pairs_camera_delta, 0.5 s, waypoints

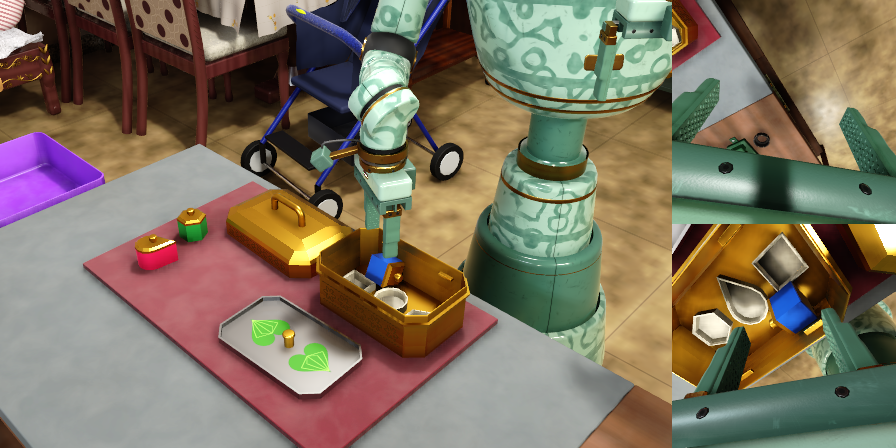R 66 16 1102, 2 83 56, -29 -53 79, 66. L 390 -169 935, 1 82 57, 100 -3 3, 110. Base. Camera 750, -1 -82 -57

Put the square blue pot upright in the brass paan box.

R: position x=+11 y=+8 z=+8 rotation rx=-0.3 ry=-22.6 rz=-15.0 | L: position x=+0 y=+0 z=+0 | base forward=+0 left=+0 turn_left=+0.0
